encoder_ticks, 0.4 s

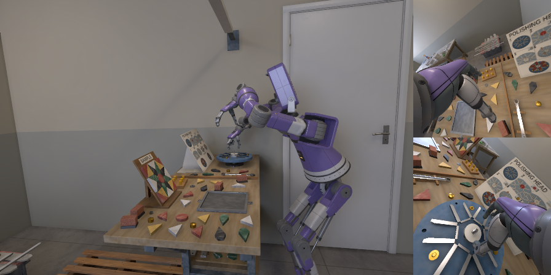R joints 70 121 -55 130 105 -31 -3, 358 -391 127, 0 0 -100, 96 27 0, 43, tips 15 7 119, 15 86 120, 6 43 74, -10 40 66. L joints 133 4 -62 92 66 -115 77, 478 -79 343, 0 0 -100, -100 0 0, 96, tips 15 12 123, 21 -106 124, 4 -106 125, -13 -107 122. Torso joints 394. Base. Camera 816 1351 480, -14 -98 -15, -99 15 -5
2840,3428,1423,3527,3238,1697,2015,43,15,7,119,15,86,120,6,43,74,-10,40,66,3566,2095,1344,3097,2799,738,2923,96,15,12,123,21,-106,124,4,-106,125,-13,-107,122,394,0,0,2048

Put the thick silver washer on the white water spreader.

2853,3434,1437,3523,3265,1673,2002,43,15,7,119,15,86,120,6,43,74,-10,40,65,3566,2095,1344,3097,2799,738,2923,96,15,12,123,21,-106,124,4,-106,125,-13,-107,122,394,0,0,2048
